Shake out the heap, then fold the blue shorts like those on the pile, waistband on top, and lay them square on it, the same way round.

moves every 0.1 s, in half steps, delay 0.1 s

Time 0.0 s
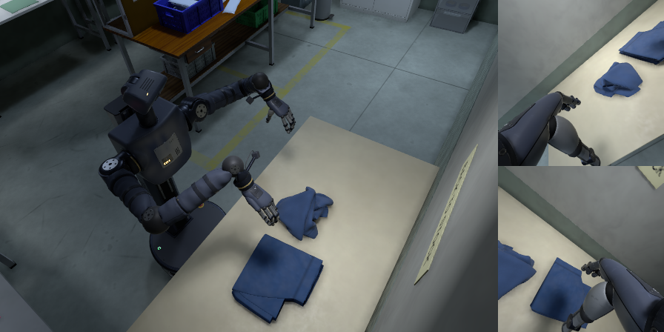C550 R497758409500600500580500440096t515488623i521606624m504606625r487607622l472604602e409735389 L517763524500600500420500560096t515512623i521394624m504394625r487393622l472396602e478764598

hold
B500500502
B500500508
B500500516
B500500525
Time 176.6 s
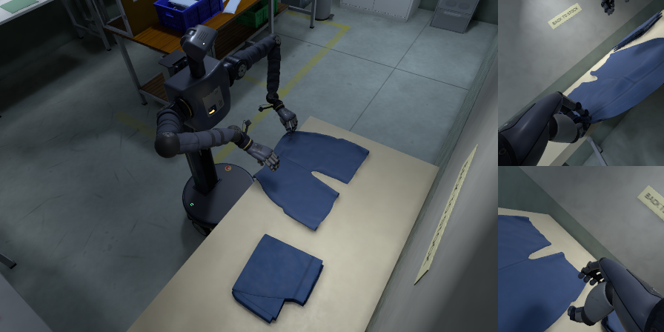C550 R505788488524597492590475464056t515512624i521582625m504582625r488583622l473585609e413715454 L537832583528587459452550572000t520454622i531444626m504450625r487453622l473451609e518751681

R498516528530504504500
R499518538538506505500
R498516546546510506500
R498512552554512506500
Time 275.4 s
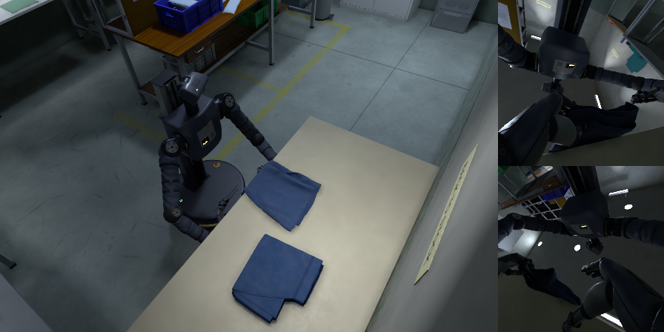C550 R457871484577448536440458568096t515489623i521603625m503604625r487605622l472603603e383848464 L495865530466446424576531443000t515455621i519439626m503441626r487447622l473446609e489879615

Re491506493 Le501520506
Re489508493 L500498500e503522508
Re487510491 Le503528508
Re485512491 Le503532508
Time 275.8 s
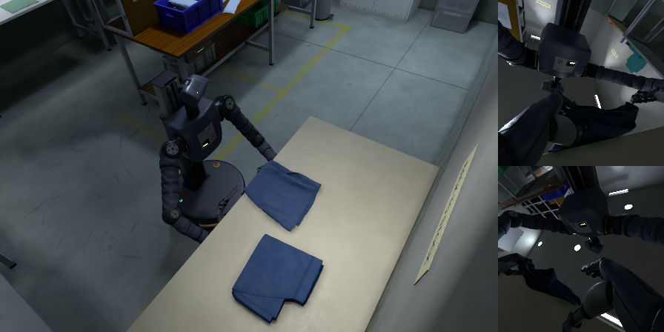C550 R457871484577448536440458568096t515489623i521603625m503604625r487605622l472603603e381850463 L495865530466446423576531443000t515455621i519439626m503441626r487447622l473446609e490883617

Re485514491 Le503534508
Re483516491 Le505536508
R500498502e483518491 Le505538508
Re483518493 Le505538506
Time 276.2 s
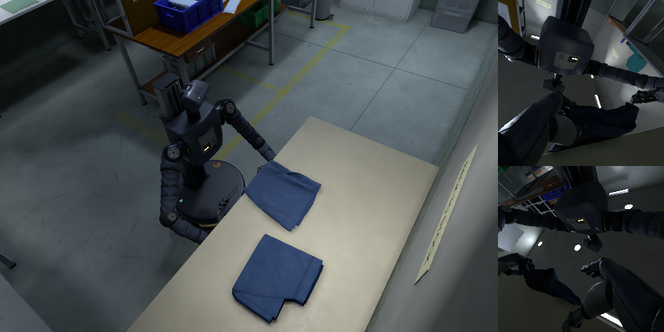C550 R457871484578448536440458568096t515489623i521603625m503604625r487605622l472603603e378853461 L495865530466446423576531443000t515455621i519439626m503441626r487447622l473446609e491891618

Re483518493 Le505536506
Re484520495 Le508536505
Re484520495 Le508536505
Re484522495 Le508536503
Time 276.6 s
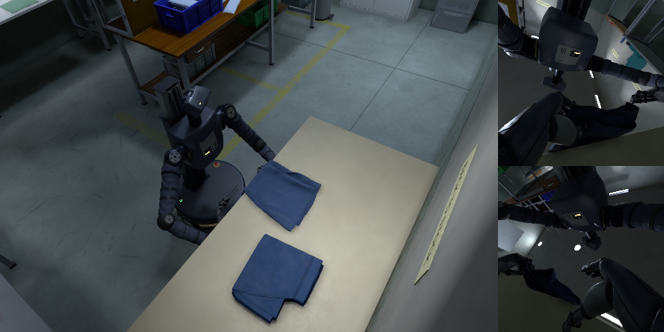C550 R457871484578448536440458568096t515489623i521603625m503604625r487605622l472603603e374857459 L495865530466446423576531443000t515455621i519439626m503441626r487447622l473446609e492899620

Re486522497 Le506534502
R498500500e488520497 Le506532500
Re490516497 Le506526500
R500502500e492516497 L500500500e506522500
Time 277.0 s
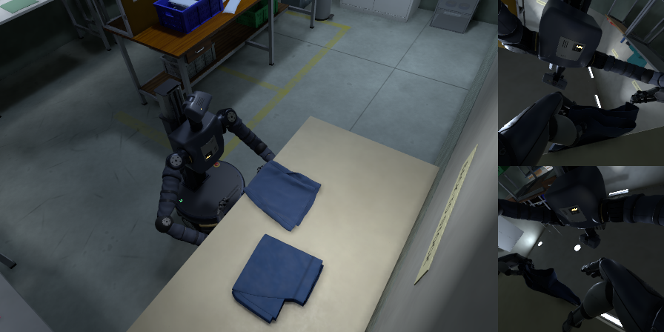C550 R457871484577448536440458568096t515489623i521603625m503604625r487605622l472603603e370861458 L495865530466446423576531443000t515455621i519439626m503441626r487447622l473446609e494906620

Re494514500 L500502500e504518500
Le502514500
hold
hold
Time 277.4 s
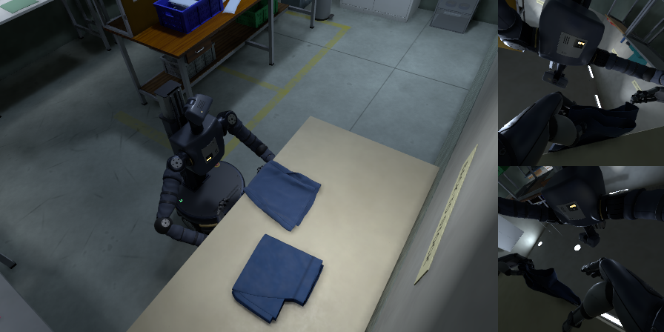C550 R457871484578448536440458568096t515489623i521603625m503604625r487605622l472603603e368864458 L495865530466446423576531443000t515455621i519439626m503441626r487447622l473446609e495910620

hold
hold
R506504500498496496500t500503501i500501500r500497500l500498501
R512508499499494494500t500509503i500498501m501498500r500494500l500496502
R516510497499494494500t500505501m501497500r500498500l500498501
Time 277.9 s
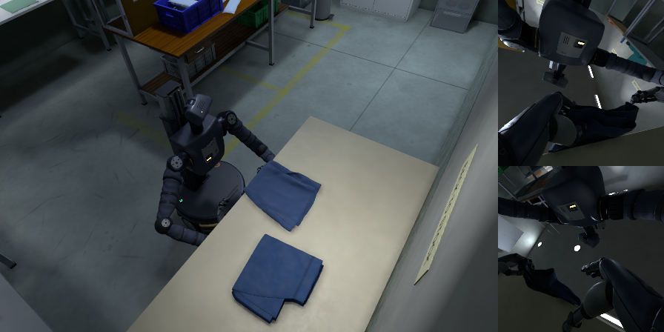C550 R457871484577448536440458568096t515490623i521603625m503604625r487605622l472603603e370864458 L495865530466446423576531443000t515455621i519439626m503441626r487447622l473446609e495910620

R518512498499492494500t500504500i500496500m500495500r500496500
R522514498497492494500m500495500r500496500
R524514498497494494500i500496499m500495500l500496502
R524514498499494492500i501497498m500495500r500496500l500495503
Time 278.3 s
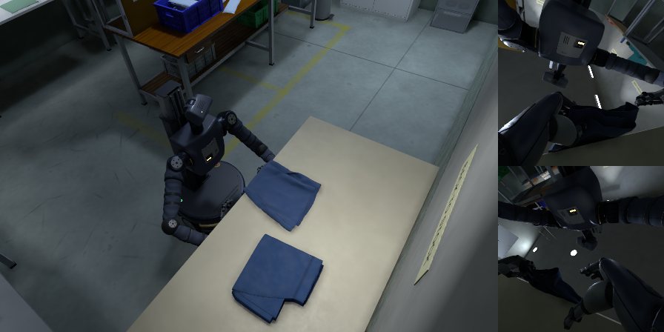C550 R461874484571444542433463564087t515496624i520596627m504599625r488598622l472600604e378867458 L495865530466446423576531443000t515455621i519439626m503441626r487447622l473446609e495910620

R526516498499494492500t500503499i501495498m500495500r500496500l500494503
R528516500499494494500t500494499i500499499m500495500r500496500l500497501
R526514500499494494500t500504500i500498500m500498500r500494500l500495502
R526512500497494494500t501516501i500492501m500495500l500497501e537530515
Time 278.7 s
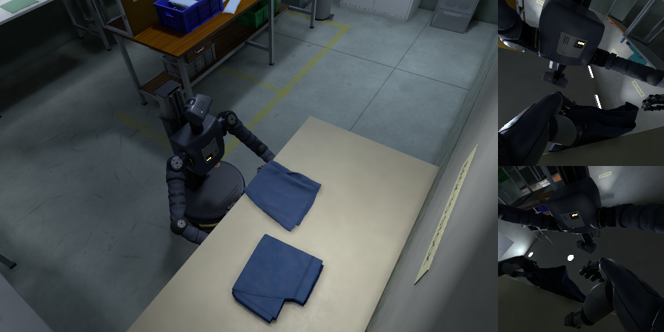C550 R467877484566441547428468561080t515497625i521592625m504593625r488594622l472593608e388871460 L495865530466446423576531443000t515455621i519439626m503441626r487447622l473446609e495910620

R526510502497494494500t500506499i500494500m500495500r500496500l500496501e530544521
R524508506499494494500t500506499i500496500m500495500r500496500e522556528
R519506508498494496500t500499499i500498500m500495500r500495500l499498500e517558532
R517504509500498498500t500503500i500498500l499501499
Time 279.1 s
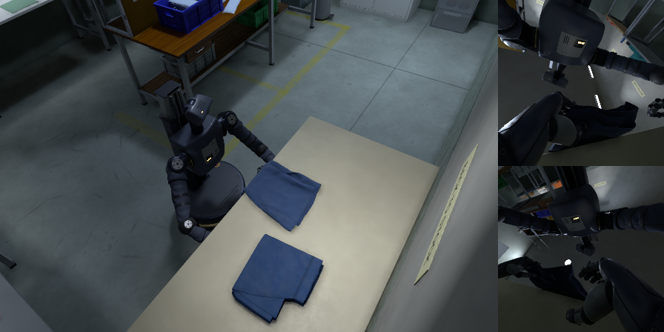C550 R472879484560439551423473558066t515506625i521585626m504588625r488588622l473585610e395880465 L495865530466446424576531443000t515455621i519439626m503441626r487447622l473446609e495911620

R517500511500500498500t500504500i500497500m500499500r500497500l499501499
R519494516t500515499i500492499m500497499l499502498e516490499
R518492520t500504500i500497500m500496500r500497500l499504498e516484495
R518492522t500504500i500497500l499500498e516482495
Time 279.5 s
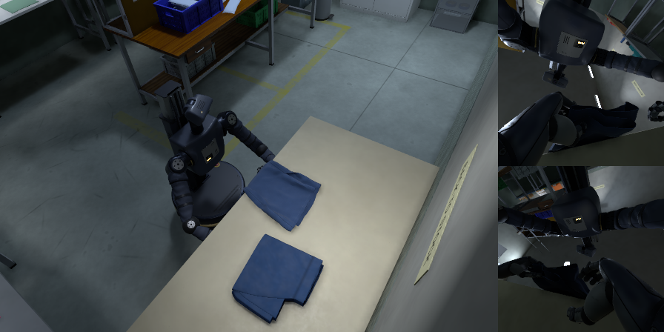C550 R476879487558438552422475557055t515512624i521581625m504584625r488583622l473583611e399884467 L495865530466446423576531443000t515455621i519439626m503441626r487447622l473446609e495911620

R518494520t500504500i500496500m500495500r500497500l500498499e516482497
R518492520t500499500i500499500m500498500l500497500e514486497
R515494517t500499500i500499500m500497500r500497500l500497500e512490499
R513494515t500498500e512490499
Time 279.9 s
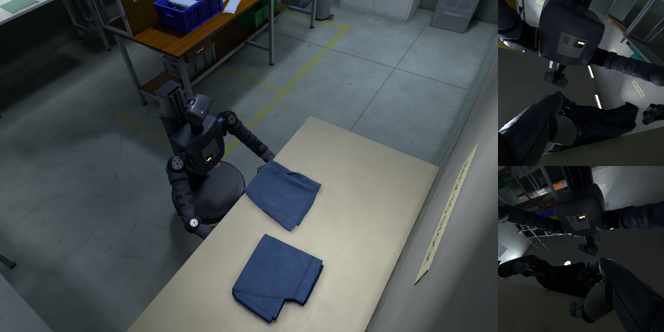C550 R480878491558438552422475557045t515518624i521577625m504579625r488581622l473582609e402880467 L495865530466446424576531443000t515455621i519439626m503441626r487447622l473446609e495911620

R511496513e510490499
hold
hold
hold
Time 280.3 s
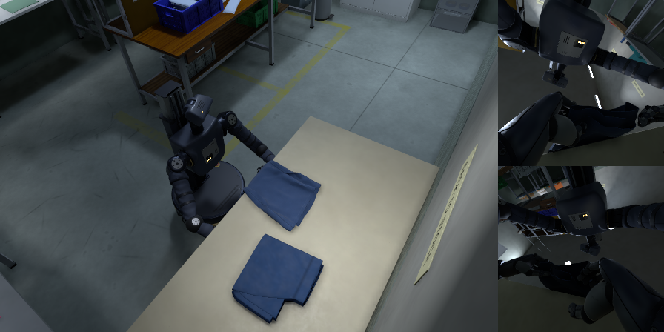C550 R482877494558438552422475557046t515516624i521577625m504577625r488578622l473580609e404879467 L495865530466446424576531443000t515455621i519439626m503441626r487447622l473446609e495911620

hold
R500496504
R501490508e500488496
R501488512e500482494
R499490514e499486494
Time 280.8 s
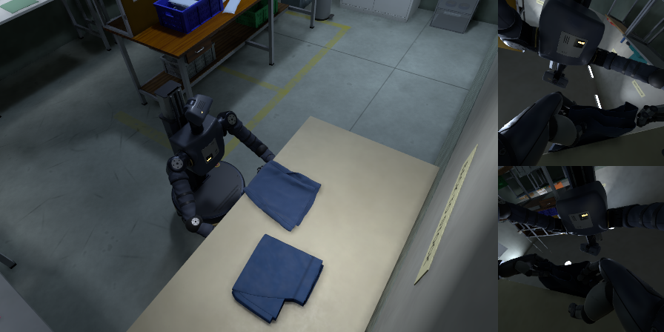C550 R482876495559438552422475557046t515516624i521577625m504577625r488578622l473580609e404877466 L495865530466446424576531443000t515455621i519439626m503441626r487447622l473446609e495911620

R495494512e493492493
R491496511
R487496513
R487498515
